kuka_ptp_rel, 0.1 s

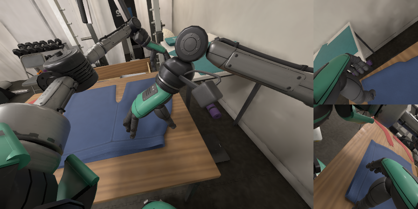R joints 98 3 -73 97 108 -78 -36, 309 176 947, 0 -1 -100, -63 78 -1, 96, tips 15 -12 123, 21 106 124, 4 106 125, -13 107 122, -28 104 102. L joints 109 46 -87 44 117 -76 -54, 678 356 942, -1 -1 -100, -63 78 0, 51, tips 15 -14 124, 21 -80 125, 4 -80 125, -12 -81 122, -27 -83 109. Torso joints 161. Base. Head 31 31. Camera 179 47 1207, 59 45 -68, 51 -85 -12

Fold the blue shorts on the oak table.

R: PTP_REL {A1 0.04, A2 0.04, A3 0.02, A4 0.18, A5 -0.03, A6 0.04, A7 0.13}
L: PTP_REL {A1 0.06, A2 0.27, A3 -0.01, A4 0.49, A5 -0.05, A6 0.08, A7 0.21}
L: GRIP(51.6)
SET_base({forward 3.1, left -0.8, turn_left -0.01})
